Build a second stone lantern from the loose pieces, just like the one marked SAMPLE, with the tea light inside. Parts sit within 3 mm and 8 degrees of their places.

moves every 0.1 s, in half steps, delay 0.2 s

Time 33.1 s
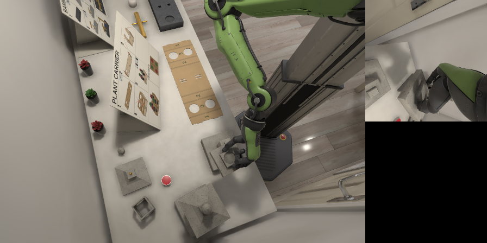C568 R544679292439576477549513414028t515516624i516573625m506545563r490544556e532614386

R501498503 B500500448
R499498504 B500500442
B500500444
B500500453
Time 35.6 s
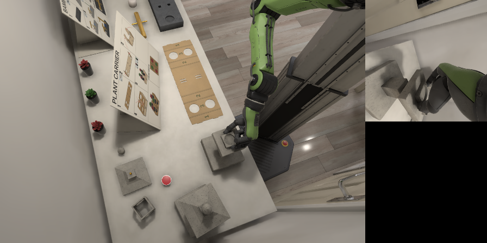C568 R548690310434572476538504407028t515516624i516573625m506545563r490544556e577640415

hold
hold
hold
hold
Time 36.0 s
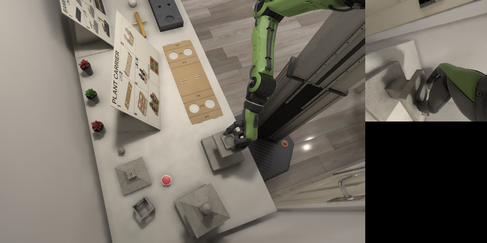C568 R548693311434572476538503407028t515516624i516573625m506545563r490544556e580642414

R502500500498500498500
R502502500496502498500
R500504500496502496500
R500504500
R500506500498502498500
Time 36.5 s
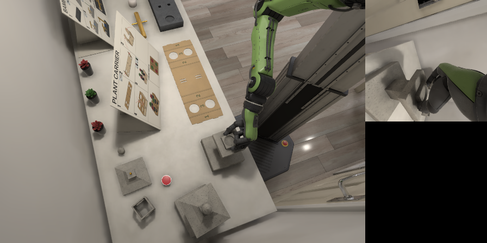C568 R548693311435572475537501407028t515516624i516573625m506545563r490544556e580641415

R502506500
R502506500
R502508500
R502510500
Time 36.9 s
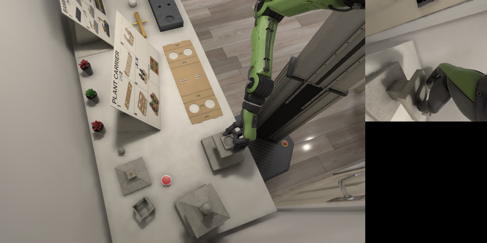C568 R548695311436573475536499407028t515516624i516573625m506545563r490544556e580642415

R502510500
R500506500
R500502502
hold
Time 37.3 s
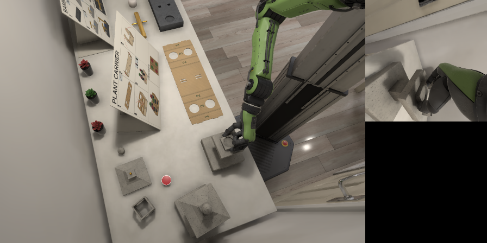C568 R548697311436573475536499407028t515516624i516573625m506545563r490544556e582642414

hold
R500504502t500517497i502483496
Rt500506499i501494499
Rt500499500i500501500
Rt500498500i500502500
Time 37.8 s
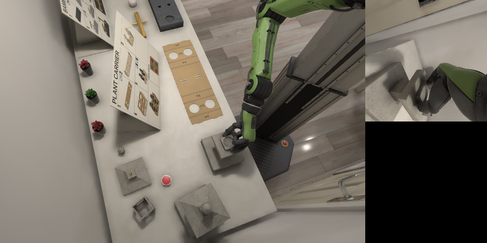C568 R549697311436573475536499407029t514516624i515573625m506545563r490544556e582642414

Rt501497500i501503500
Rt501496500i501504500
Rt501488500i500515500m500499505r500498504
Rt501487500i500518500m500498507r500497506
Rt502489500i501517499m500498508r500497507
Ri501509499m500500506r500499505
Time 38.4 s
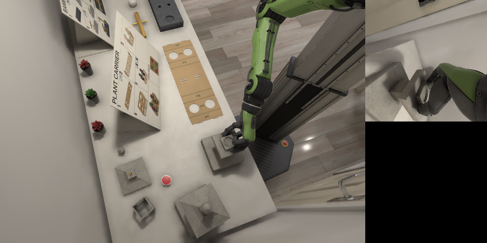C568 R548698311436573475536499407038t514509624i515579625m506545564r490543557e582643414

Rt501501500i500499500m500500505r500500504
Rt501511501i500488501m500500501r500500502
Rt501520500i500479501m500500497r500501498
Rt501525499i501476499r500500497
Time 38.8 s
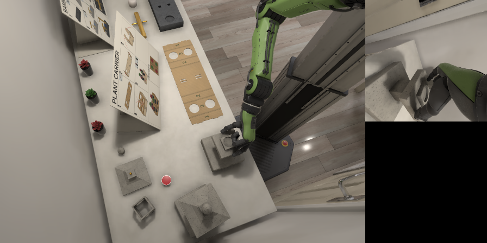C568 R548698311436573475536499407054t515500624i516595625m506543573r490540565e582643414

Rt501518499i501482499m500500497r500500497
Rt501516500i501485500m500500497r500500497
Rt501514500i501487500m500500497
R500496498t501512500i500489500m500500497r500500497
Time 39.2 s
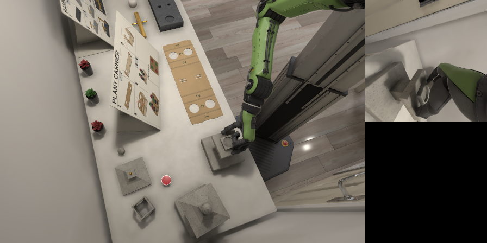C568 R548698311436573475536499407046t514505624i515588625m506543570r490540562e582642414

R500490498t501511500m500500497r500501497
R500478498m500500497
R500466500500498500500m500500497r500501498
R496458500502500500500t500492500i500509500m500500506r500499506
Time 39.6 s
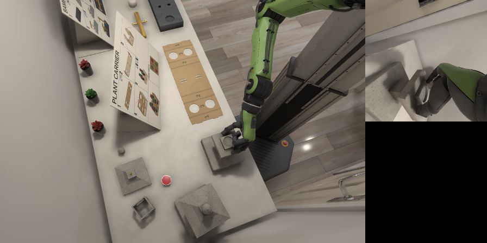C568 R548696311436573475536499407033t515514625i515579626m506543565r490542558e581642415

R486452495502504498500r500499506
R488468495502504498500m500500506r500499506
Rm500500505r500500504
R500500498
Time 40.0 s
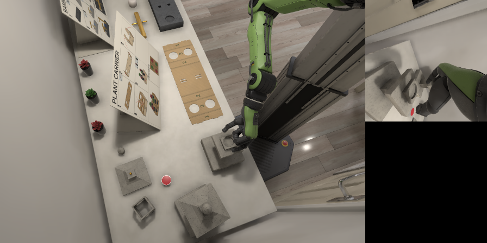C568 R547687310437574476535500406043t515507625i515587626m506543570r490541563e574639415

R502498500
R498492500
R492482497500502500500
R469488487502510498500
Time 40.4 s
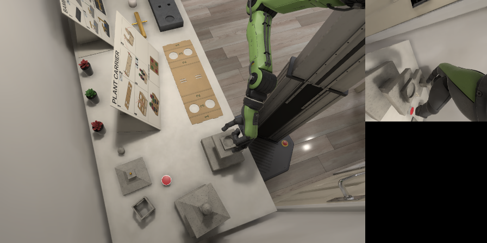C568 R547687311437574477535501406045t515505625i515588626m506543574r490541566e573638415

R440504476502522498500t500501500i500499500
R421522464502528498500t500504500i500496500
R416536457502528498500
R416546453500528496500t500501500i500499500
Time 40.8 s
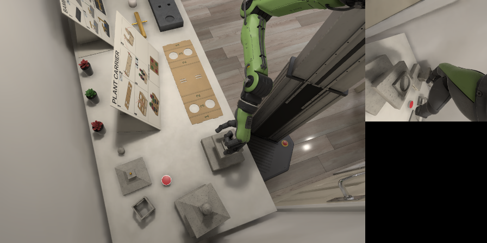C568 R537686307436575485525501403044t515506625i515588626m506543574r490541566e567639411

R417548449500528496500t500507500i500493500m500500499r500500499
R417546445500524496500t500499500i500500499m500501500r500499500
R417544443498522496500t500508499i501492499m500500499r500500499
R419544443499520494500t500499500i500502500m500500501r500500501
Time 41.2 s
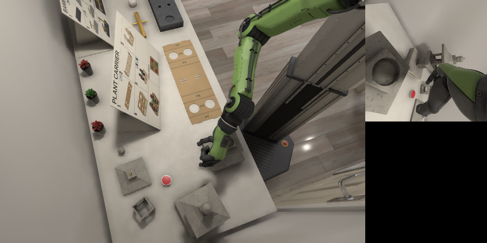C568 R520696298436577499504502400036t515511625i515581626m506543574r490541566e566648395

R421542444499518494500
R429538450498514496500
R438536461498512498500
R449538473498508498500m500500499
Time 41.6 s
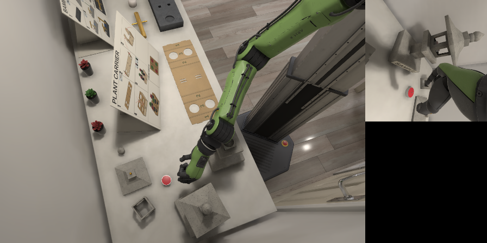C568 R503706286440580507489501401037t515511625i515583625m506543575r490540566e563652374

R459538484498504500500
R473536493498502500500
R486532499
R496524500
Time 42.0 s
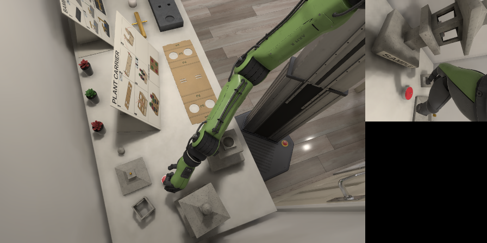C568 R492714280441580510484501401038t515511625i515583625m506543574r490540567e560651359

R500514500
hold
R500502500
hold
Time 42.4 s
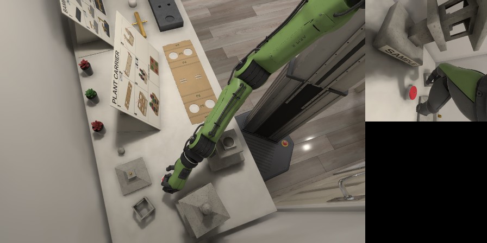C568 R491719280442581510484500401038t515511625i515583625m506543574r490540567e560651355

hold
R500504500
R500510500500498500500
R500520500
R500526500
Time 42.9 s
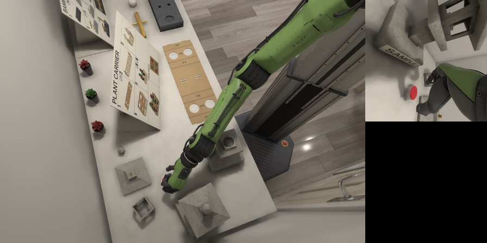C568 R491719280442581510484500401038t515511625i515583625m506543574r490540567e560651355

R500528500
R500528500500498500500
R500522500
R502518500t500504500i500496500
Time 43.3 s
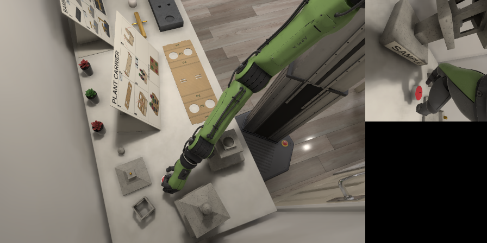C568 R491724280442581509485500401038t515511625i515583625m506543574r490540567e560650352

R502512500t500511500i500488500
R500508500t500511500i500488500
Rt500511500i500489500
Rt500503500i500495500
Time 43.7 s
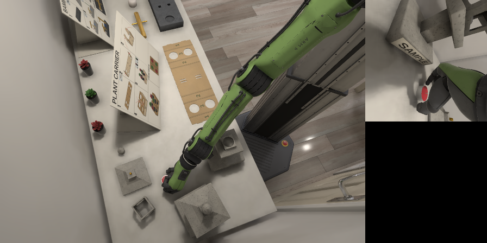C568 R491728280442581508486500401031t515515625i515578625m506543574r490540567e560650348

Rt500500499i500497499r500500499
R502500500t500505498i501493498m500500499r500500498
Rt501511497i502489497m500500497r500500497
Rt501513498i501489498m500500497r500500497
